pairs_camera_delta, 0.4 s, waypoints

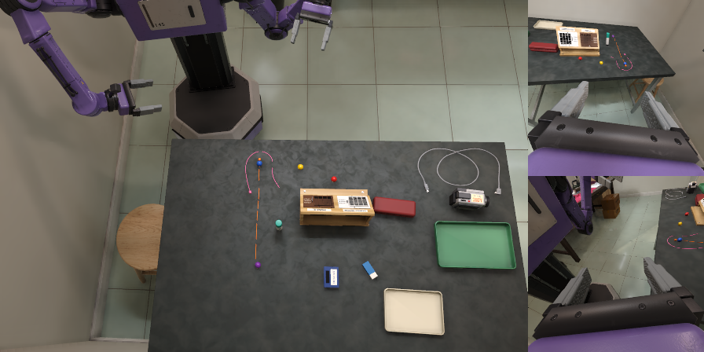R -371 -270 1440, 87 -20 44, 37 87 -32, 94. L 148 -444 1430, -25 95 16, -94 -28 18, 94. Base. Camera 1447, -6 -32 -95

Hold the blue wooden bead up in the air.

R: position x=+0 y=+0 z=+0 | L: position x=+0 y=+1 z=+0 | base forward=+2 left=+0 turn_left=+5.4
